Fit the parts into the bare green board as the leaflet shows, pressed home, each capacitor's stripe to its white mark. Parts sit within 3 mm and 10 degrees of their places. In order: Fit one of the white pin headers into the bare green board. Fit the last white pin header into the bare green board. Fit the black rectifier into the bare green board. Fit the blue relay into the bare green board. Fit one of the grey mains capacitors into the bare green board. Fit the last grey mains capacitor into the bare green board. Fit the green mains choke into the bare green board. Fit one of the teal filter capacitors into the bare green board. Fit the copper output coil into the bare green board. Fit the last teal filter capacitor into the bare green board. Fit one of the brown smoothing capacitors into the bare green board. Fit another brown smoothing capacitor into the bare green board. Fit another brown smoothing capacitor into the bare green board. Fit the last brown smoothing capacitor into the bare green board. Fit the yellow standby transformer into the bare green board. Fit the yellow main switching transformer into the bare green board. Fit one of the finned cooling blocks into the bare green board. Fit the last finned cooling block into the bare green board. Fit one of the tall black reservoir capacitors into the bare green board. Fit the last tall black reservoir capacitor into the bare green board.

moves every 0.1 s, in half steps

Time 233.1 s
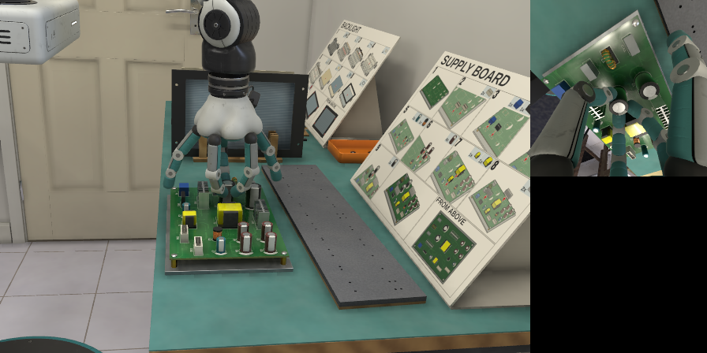C521 R490578444503600503526502403018t500483646i589471645m510513646r490514645l411472645e444423453

hold
hold
R497502499
R497496499
hold
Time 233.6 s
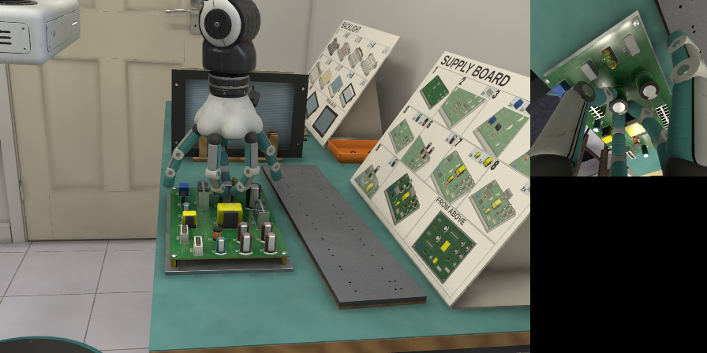C521 R490578444502600503526502403019t500483646i589471645m510513646r490514645l411472645e443423453

Rt500515491i499500500m492488493r507491494l501500500
Rt500515492m493489494r506491495
R499504498m493489493
R497508499i501500500m492488493l499499500
